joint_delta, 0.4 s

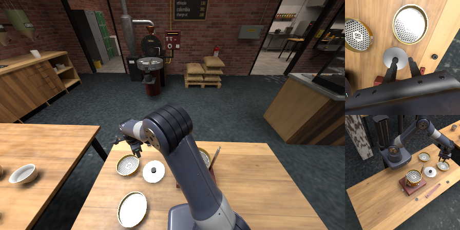R joints -48 45 76 0 59 -74, 401 377 194, 0 0 -100, 85 52 0, 34. Torso joints 539. Base. Camera 26 157 814, 77 2 -64, 3 -100 0

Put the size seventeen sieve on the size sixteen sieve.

R437590505501405448500 B500500500
